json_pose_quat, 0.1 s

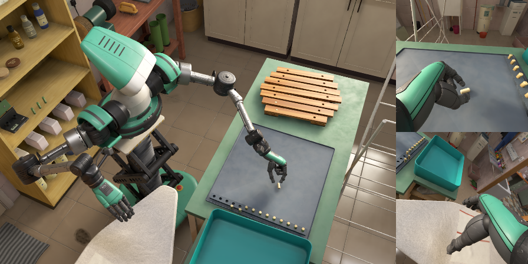R 346 -398 272, 0 0 -100, 100 0 0, 96, tips 15 -12 123, 21 106 124, 4 106 125, -12 107 122, -28 104 102. L 710 162 43, 34 -48 -81, -82 -57 0, 9, tips 15 -30 125, 16 -63 125, 6 -44 74, -10 -40 66, -22 -39 60. Base. Camera 1015 -687 1449, -42 48 -77, 79 60 -6
{"right": {"position": [0.346, -0.398, 0.272], "rotation": [0.001, -0.707, -0.707, 0.000], "gripper": 0.096, "thumb": [0.015, -0.012, 0.123], "index": [0.021, 0.106, 0.124], "middle": [0.004, 0.106, 0.125], "ring": [-0.012, 0.107, 0.122], "little": [-0.028, 0.104, 0.102]}, "left": {"position": [0.710, 0.162, 0.043], "rotation": [0.141, 0.843, -0.442, 0.274], "gripper": 0.009, "thumb": [0.015, -0.030, 0.125], "index": [0.016, -0.063, 0.125], "middle": [0.006, -0.044, 0.074], "ring": [-0.010, -0.040, 0.066], "little": [-0.022, -0.039, 0.060]}, "base": [0.000, 0.000, 0.000]}

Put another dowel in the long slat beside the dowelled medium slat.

{"right": {"ring": [-0.013, 0.107, 0.122]}, "left": {"position": [0.710, 0.162, 0.044], "rotation": [0.142, 0.843, -0.442, 0.273], "index": [0.015, -0.064, 0.125], "middle": [0.006, -0.044, 0.075], "little": [-0.021, -0.039, 0.060]}}
